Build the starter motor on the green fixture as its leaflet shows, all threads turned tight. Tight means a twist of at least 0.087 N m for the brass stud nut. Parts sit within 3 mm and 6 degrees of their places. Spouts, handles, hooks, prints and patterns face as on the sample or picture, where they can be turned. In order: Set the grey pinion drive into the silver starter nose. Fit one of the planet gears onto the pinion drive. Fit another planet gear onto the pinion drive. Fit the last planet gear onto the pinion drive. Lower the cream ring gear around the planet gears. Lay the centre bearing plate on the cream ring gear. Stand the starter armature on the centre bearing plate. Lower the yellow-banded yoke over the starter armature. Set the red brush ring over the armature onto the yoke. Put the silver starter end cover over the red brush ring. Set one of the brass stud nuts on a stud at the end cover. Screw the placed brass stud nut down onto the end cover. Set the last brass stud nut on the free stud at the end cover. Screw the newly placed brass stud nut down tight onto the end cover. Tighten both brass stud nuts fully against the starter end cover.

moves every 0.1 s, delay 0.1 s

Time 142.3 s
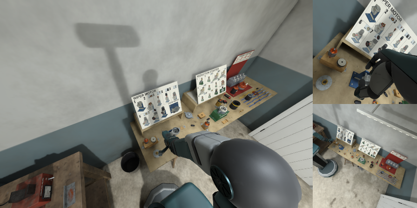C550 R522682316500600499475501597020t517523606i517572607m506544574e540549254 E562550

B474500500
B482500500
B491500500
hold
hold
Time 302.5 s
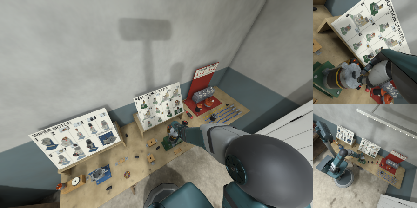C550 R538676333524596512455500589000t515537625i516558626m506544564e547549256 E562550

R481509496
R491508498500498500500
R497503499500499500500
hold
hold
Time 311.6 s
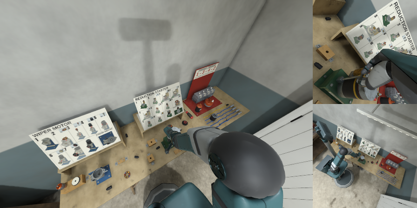C550 R531683327522597512452500587004t516533625i516560625m507544574e544552260 E562550

R508500505i499501501
R510500504500502500500i498502501
R510501501
R510501497499502500500i499496499
R507499499i500494499
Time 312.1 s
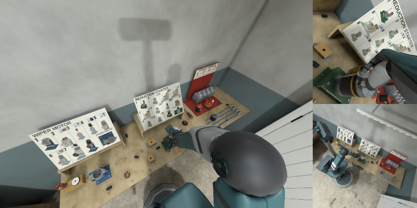C550 R534683328522597512454500589009t515532624i514567627m507544574e545552260 E562550

R506499507500501500500i501492498
R503499514500501500500i501491498
R498500517500500500500
R494501512500499500500i500499500
R491502503500498500500i500502500
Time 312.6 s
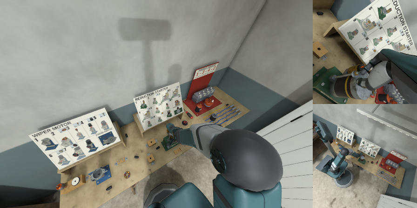C550 R534683334522597511454500589005t515532624i516559625m507544574e545554262 E562550

R492502497500498500500
R493502494i500502501
R494501495500499500500
R493500497500498500500t503501501
R492500500t504503501
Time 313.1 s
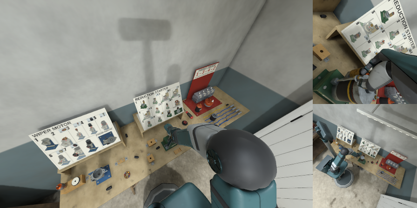C550 R530684332522597512452500588009t513529625i516561626m507544574e543554262 E562550

R493500503t504504500
R494500500500499500500t504506499
R495500493t504509498
R497500486501499500500t503510498
R502500483
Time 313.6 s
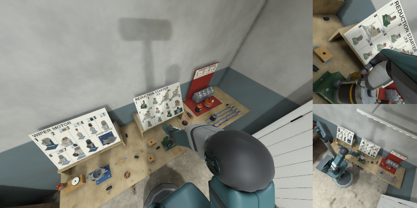C550 R528684330522597512450500587004t517534624i516561626m507544574e543553260 E562550

R507499487500501500500t499499500
R509499497500502500500t498497500
R508500502500502500500
hold
Ri499501499
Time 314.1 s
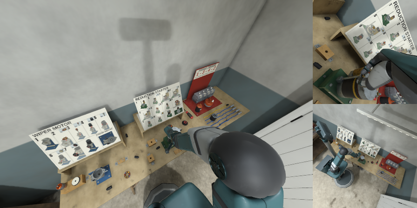C550 R531683327522597512452500588005t515533624i516561626m507544574e544552260 E562550

hold
hold
R504501503
R506500505500501500500
R508500504500502500500
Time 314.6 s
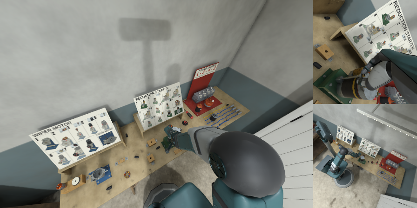C550 R532683328522597512452500588006t515533624i516563625m507544574e544552260 E562550

R510501501499502500500i499499500
R509501498499502500500i499497500
R508500497i500494499
R506499503500501500500i500492499
R505499511500501500500i501491498
